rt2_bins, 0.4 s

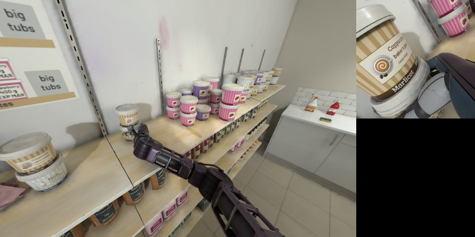R 666 107 1367, 62 74 -24, 77 -64 0, 79, tips 13 -8 103, 17 86 105, 4 81 106, -10 80 102, -23 80 90. Base. Head -11 28. Camera 141 -18 1687, 87 -17 -47, -19 -98 0

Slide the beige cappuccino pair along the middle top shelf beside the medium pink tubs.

0 145 105 128 128 128 123 54 128 128 128 128 128 128 128 128 128 128 128 128 128 128 128 128 128 128 128 128
